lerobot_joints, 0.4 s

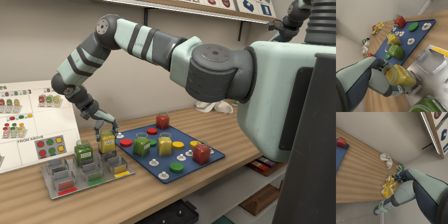R joints 153 25 62 115 66 -15 -3, 462 -103 396, 0 0 -100, 100 0 0, 81, tips 13 -10 103, 18 89 104, 3 90 105, -11 90 102. L joints 118 49 -40 74 -66 -34 -78, 376 498 91, 0 -1 -100, -53 85 0, 48, tips 11 -8 104, 17 -68 105, 3 -69 105, -11 -68 102. Torso joints 771. Base. Camera -428 333 485, 94 -6 -33, -4 -100 7
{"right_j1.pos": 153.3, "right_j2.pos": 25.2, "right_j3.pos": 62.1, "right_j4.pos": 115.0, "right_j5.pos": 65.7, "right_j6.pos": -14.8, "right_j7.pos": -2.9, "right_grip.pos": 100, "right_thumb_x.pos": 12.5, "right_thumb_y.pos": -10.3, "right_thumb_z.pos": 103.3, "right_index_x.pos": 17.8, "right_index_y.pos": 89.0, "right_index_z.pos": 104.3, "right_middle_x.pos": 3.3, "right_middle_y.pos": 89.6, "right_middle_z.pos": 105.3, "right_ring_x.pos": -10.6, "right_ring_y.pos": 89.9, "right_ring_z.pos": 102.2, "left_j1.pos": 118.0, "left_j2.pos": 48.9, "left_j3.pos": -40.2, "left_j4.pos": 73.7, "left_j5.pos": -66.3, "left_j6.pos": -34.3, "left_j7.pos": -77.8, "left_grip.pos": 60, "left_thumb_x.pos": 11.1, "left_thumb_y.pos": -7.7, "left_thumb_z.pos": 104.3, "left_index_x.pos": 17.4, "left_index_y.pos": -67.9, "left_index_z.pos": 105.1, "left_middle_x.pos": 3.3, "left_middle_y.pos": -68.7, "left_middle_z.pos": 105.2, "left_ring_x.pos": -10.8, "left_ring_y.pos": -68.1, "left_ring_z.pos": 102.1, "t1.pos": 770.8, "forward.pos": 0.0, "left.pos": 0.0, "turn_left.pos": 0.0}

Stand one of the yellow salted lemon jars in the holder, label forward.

{"right_j1.pos": 153.3, "right_j2.pos": 25.3, "right_j3.pos": 62.0, "right_j4.pos": 115.1, "right_j5.pos": 65.7, "right_j6.pos": -14.8, "right_j7.pos": -2.9, "right_grip.pos": 100, "right_thumb_x.pos": 12.5, "right_thumb_y.pos": -10.3, "right_thumb_z.pos": 103.3, "right_index_x.pos": 17.8, "right_index_y.pos": 89.0, "right_index_z.pos": 104.3, "right_middle_x.pos": 3.3, "right_middle_y.pos": 89.6, "right_middle_z.pos": 105.3, "right_ring_x.pos": -10.6, "right_ring_y.pos": 89.9, "right_ring_z.pos": 102.2, "left_j1.pos": 112.0, "left_j2.pos": 50.7, "left_j3.pos": -35.0, "left_j4.pos": 70.9, "left_j5.pos": -64.8, "left_j6.pos": -33.1, "left_j7.pos": -79.1, "left_grip.pos": 41, "left_thumb_x.pos": 12.3, "left_thumb_y.pos": -42.3, "left_thumb_z.pos": 95.5, "left_index_x.pos": 16.9, "left_index_y.pos": -49.7, "left_index_z.pos": 101.4, "left_middle_x.pos": 3.1, "left_middle_y.pos": -57.4, "left_middle_z.pos": 103.2, "left_ring_x.pos": -10.0, "left_ring_y.pos": -63.3, "left_ring_z.pos": 101.5, "t1.pos": 771.0, "forward.pos": 0.1, "left.pos": 0.1, "turn_left.pos": 0.0}
